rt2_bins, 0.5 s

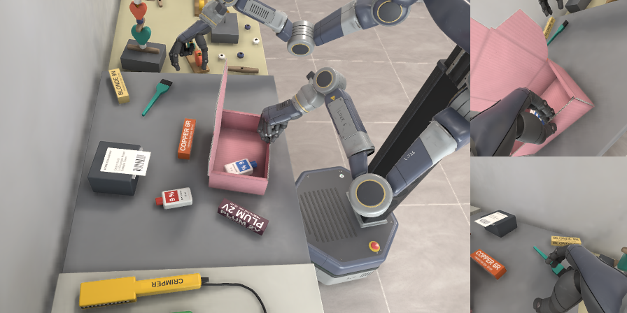R 644 -280 111, 4 52 -86, 100 -8 0, 66, tips 15 6 124, 24 87 126, 6 88 125, -10 40 66, -21 39 59. L 456 3 68, 9 24 -97, -94 33 -1, 0, tips 15 -39 124, 24 -52 125, 7 -52 126, -10 -41 57, -22 -41 51. Base. Camera 788 624 888, -21 -56 -80, -97 22 10

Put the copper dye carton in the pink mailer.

0 128 128 128 128 128 128 79 128 128 128 128 128 128 128 128 128 128 128 128 128 128 128 116 155 128 128 127 93 255 128 128 128 128 128 128 128 128 128 128 128 128 128 128 128 128 128 128
